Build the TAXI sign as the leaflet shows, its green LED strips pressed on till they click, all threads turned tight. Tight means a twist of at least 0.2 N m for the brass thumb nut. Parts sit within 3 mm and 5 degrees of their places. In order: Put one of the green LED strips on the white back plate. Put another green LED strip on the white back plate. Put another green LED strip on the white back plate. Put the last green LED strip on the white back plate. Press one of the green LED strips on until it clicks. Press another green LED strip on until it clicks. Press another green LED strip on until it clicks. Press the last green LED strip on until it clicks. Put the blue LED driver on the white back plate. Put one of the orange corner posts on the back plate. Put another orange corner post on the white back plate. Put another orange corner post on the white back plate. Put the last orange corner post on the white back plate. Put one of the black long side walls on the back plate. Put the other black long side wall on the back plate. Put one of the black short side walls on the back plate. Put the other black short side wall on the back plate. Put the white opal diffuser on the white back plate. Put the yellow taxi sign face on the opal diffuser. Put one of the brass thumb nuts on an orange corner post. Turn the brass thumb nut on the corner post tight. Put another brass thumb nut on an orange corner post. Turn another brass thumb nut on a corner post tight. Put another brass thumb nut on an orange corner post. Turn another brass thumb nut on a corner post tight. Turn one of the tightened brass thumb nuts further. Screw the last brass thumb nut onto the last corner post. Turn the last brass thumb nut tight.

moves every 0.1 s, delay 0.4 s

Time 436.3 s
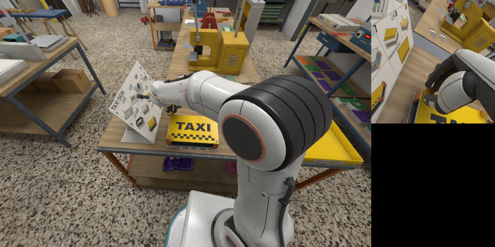C550 R479650392499600504525496597016t522546677i534582678m509583678r486560580l469559572e525536280 E511551

Rt503516496m499493497r500501499
hold
Rt502512497i499494498m499495498
Rt500504499i500498499m500498499
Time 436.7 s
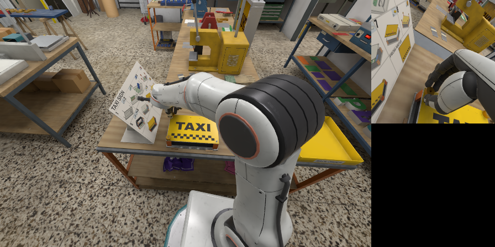C550 R479653392499600504525496597016t522546677i534582678m509583678r486560580l469559572e524537281 E511551

Rt500499500i500501500m501501500r500499500
R501499499t500499500m501501500
Rt500498500i500502500m500502500
Rt500498500i500502500m500502500
Rt500495500i500507500m500507500r500500502l500499502
Rt500494500i499509500m500508500r500499505
Rt500497500l501497507
Rm500503500r500498509l501499504
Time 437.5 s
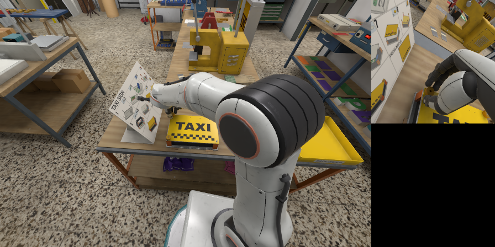C550 R479652392500600504525496597021t522543677i535585678m509585678r486560580l469559572e525537281 E511551

Rl502497505
Rr500499507l501498504
Rr500500503l501498504
Rr500500502
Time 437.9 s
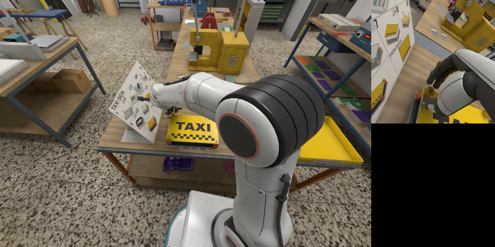C550 R479653392500600504525496597034t522538677i534594678m509593678r486559585l469557577e525537281 E511551

R501499500l500501502
R502498504502500500500
R502497508503500501500l500501502
R498497510
R494498512t500502499
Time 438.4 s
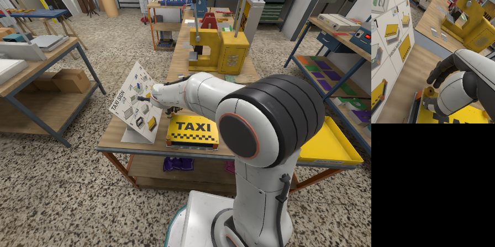C550 R479653392500600504525496597035t522538677i534594678m509594678r486557593l470554583e525537281 E511551

R494499513t501506499
R498499514t502510498
R504499513t501513498
R509499512t498515498
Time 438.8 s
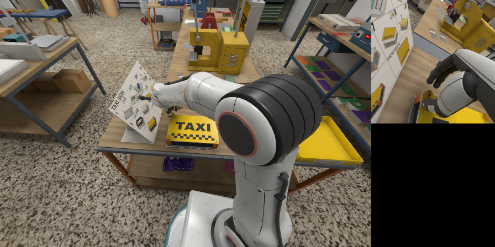C550 R479652395499600506525494597040t520533678i534594678m509594678r486557593l470555585e524537283 E511551

R513499507t495513498
R515499502t493509498
R516499497t490504499
R512499492t494498500
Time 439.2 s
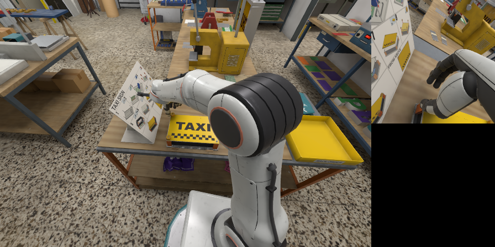C550 R477652401499600506525494597040t526533677i534594678m509594678r486557593l470555585e523539286 E511551

R507499489t498494501
R503499487t501492501
R498499486t502490502
R494500487t503488503
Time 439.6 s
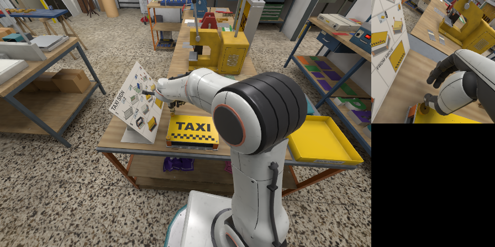C550 R482652402499600506525494597026t521547675i534594678m509594678r486557593l470555585e524539286 E511551

R489501491t505486503
R485501495t508487503
R484501501t511492502
R487499506t511500501
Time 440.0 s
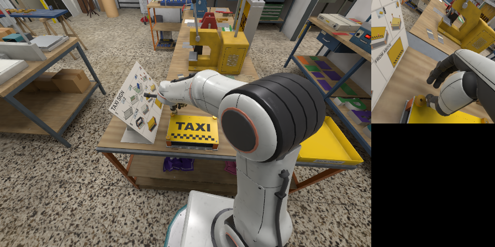C550 R484652398499600507525494597025t517548674i534594678m509594678r486557593l470555585e526537283 E511551

R493499510t507505500
R498499512t503506499
R504499512t499507499
R508499510t497508499
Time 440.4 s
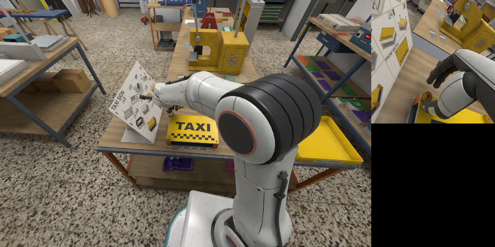C550 R479652396499600507524494597044t520529678i534594678m509594678r486557593l470555585e524537283 E511551

R512499506t495507499
R514499502t492505499
R515499496t489504499
R514498491t487500499
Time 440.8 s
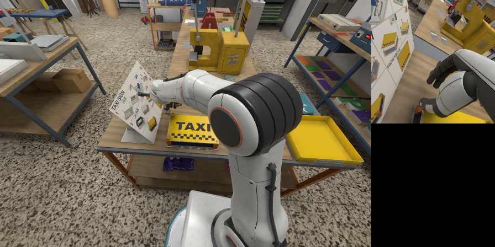C550 R477652401499600506525494597039t528534678i534594678m509594678r486557593l470555585e522539286 E511551

R509499487t490495500
R504501485t493491501
R499500485t496489502
R494500487t499488502
